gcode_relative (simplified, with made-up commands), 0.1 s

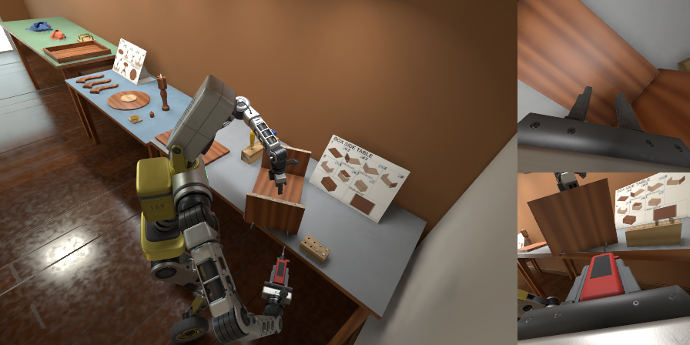R 363 -278 757, 49 87 1, 87 -49 0, 42. L 461 57 884, 15 -1 -99, -11 -99 -1, 41. Base. Camera 18 -752 1780, 28 69 -66, 95 -30 9

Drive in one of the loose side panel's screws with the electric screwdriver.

T1 G91 G1 X0.0 Y0.0 Z0.0 A0.0 B0.0 C0.0 S31.7
T2 G91 G1 X-4.7 Y-7.2 Z20.6 A0.3 B2.3 C-2.9 S46.9
